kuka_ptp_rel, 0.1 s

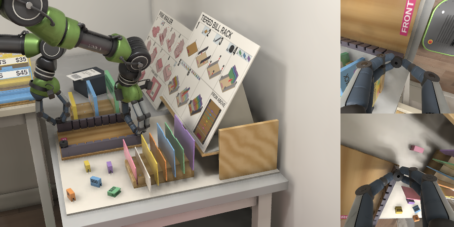R joints -17 40 23 28 -71 68, 611 -40 64, 11 -19 -98, 45 -86 22, 13, tips 0 -16 144, 12 14 146, -12 15 146. L joints -14 -5 89 9 -109 20, 393 135 62, 22 2 -98, -97 -9 -22, 14, tips 0 17 145, 12 -15 146, -12 -14 146. Torso joints 805. Base. Camera 352 -1324 691, 25 88 -41, 95 -29 -5

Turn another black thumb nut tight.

R: PTP_REL {A1 0.04, A2 -0.84, A3 1.60, A4 0.67, A5 1.67, A6 5.01}
R: GRIP(0.0)
L: PTP_REL {A1 -0.29, A2 0.08, A3 -0.07, A4 -3.03, A5 -0.80, A6 -6.83}
L: GRIP(0.0)
